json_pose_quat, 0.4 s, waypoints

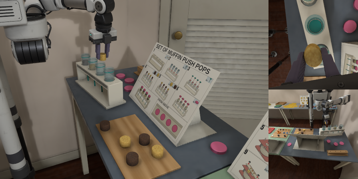R 530 83 231, -2 20 -98, 99 11 0, 31. Base. Camera 187 -840 550, 43 78 -45, 88 -48 0
{"arm": {"position": [0.530, 0.083, 0.231], "rotation": [0.076, -0.664, -0.741, -0.068], "gripper": 0.031}, "base": [0.000, 0.000, 0.000]}

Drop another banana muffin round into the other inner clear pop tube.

{"arm": {"position": [0.538, 0.139, 0.209], "rotation": [0.077, -0.663, -0.741, -0.070], "gripper": 0.029}}
